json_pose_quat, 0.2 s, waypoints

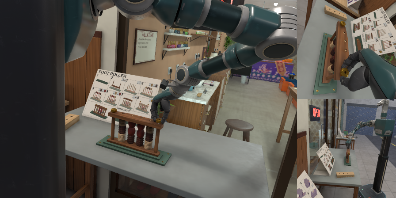R 384 -289 176, -2 -2 -100, 76 65 -3, 18, tips 15 31 124, 25 64 126, 6 64 125, -10 43 56, -22 42 51. Base. Camera -457 -191 504, 96 -5 -28, -3 -100 9
{"arm": {"position": [0.384, -0.289, 0.176], "rotation": [0.006, -0.419, -0.908, 0.013], "gripper": 0.018, "thumb": [0.015, 0.031, 0.124], "index": [0.025, 0.064, 0.126], "middle": [0.006, 0.064, 0.125], "ring": [-0.010, 0.043, 0.056], "little": [-0.022, 0.042, 0.051]}, "base": [0.000, 0.000, 0.000]}

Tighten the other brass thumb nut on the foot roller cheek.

{"arm": {"position": [0.382, -0.287, 0.176], "rotation": [0.009, -0.531, -0.847, 0.012], "gripper": 0.003, "thumb": [0.017, 0.043, 0.121], "index": [0.023, 0.054, 0.123], "middle": [0.006, 0.058, 0.123], "ring": [-0.011, 0.042, 0.056], "little": [-0.021, 0.042, 0.051]}}
